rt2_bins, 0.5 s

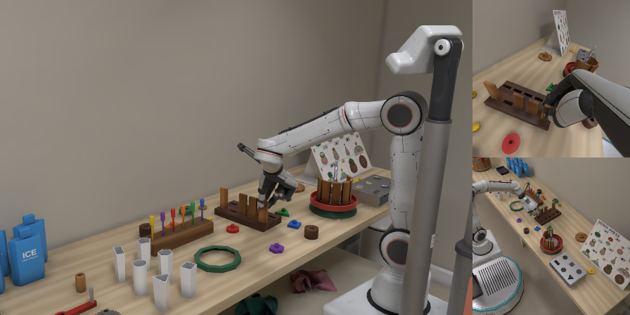R 590 22 97, 34 7 -94, 17 -99 -1, 3, tips 21 53 177, 34 77 178, 9 78 178, -14 57 90, -30 56 81. Base. Camera -536 1112 734, 73 -62 -29, -64 -77 2

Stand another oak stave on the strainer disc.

0 131 115 184 128 128 128 255 128 128 128 128 128 128 128 128 128 128 129 124 128 129 125 128 128 128
